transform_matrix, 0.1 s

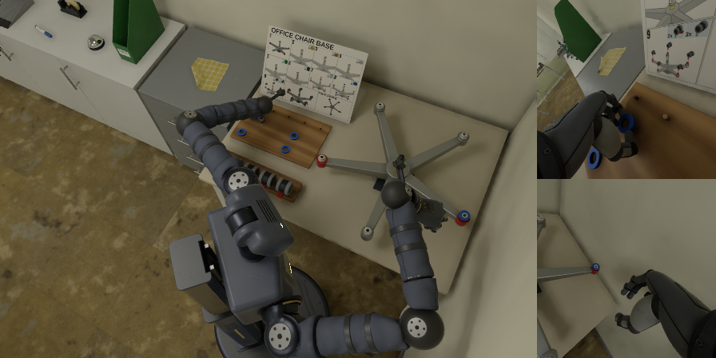R 530 -38 1099, 0 0 -100, 94 -34 0, 35, tips 15 22 124, 24 72 126, 7 72 126, -10 40 66, -21 39 60. L 208 717 773, 0 0 -100, 37 -93 0, 16, tips 17 -24 106, 17 -68 107, 6 -44 69, -10 -40 61, -21 -40 55. Base. Camera 91 -404 2300, 4 47 -88, 95 -29 -11
right matrix: 0.343 0.939 0.001 0.530 0.939 -0.343 0.001 -0.038 0.001 0.001 -1.000 1.099; gripper: 0.035; thumb: 0.015 0.022 0.124; index: 0.024 0.072 0.126; middle: 0.007 0.072 0.126; ring: -0.010 0.040 0.066; little: -0.021 0.039 0.060
left matrix: 0.930 0.369 -0.001 0.208 0.369 -0.930 0.003 0.717 0.001 -0.003 -1.000 0.773; gripper: 0.016; thumb: 0.017 -0.024 0.106; index: 0.017 -0.068 0.107; middle: 0.006 -0.044 0.069; ring: -0.010 -0.040 0.061; little: -0.021 -0.040 0.055
base: 0.000 0.000 0.000

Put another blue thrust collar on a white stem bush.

right matrix: 0.343 0.939 0.001 0.530 0.939 -0.343 0.001 -0.039 0.001 0.001 -1.000 1.099; thumb: 0.015 0.021 0.124; ring: -0.010 0.040 0.065
left matrix: 0.953 0.303 0.000 0.223 0.303 -0.953 0.003 0.708 0.000 -0.003 -1.000 0.792; gripper: 0.002; thumb: 0.018 -0.033 0.103; index: 0.019 -0.058 0.104; middle: 0.006 -0.044 0.066; ring: -0.010 -0.040 0.059; little: -0.021 -0.040 0.054
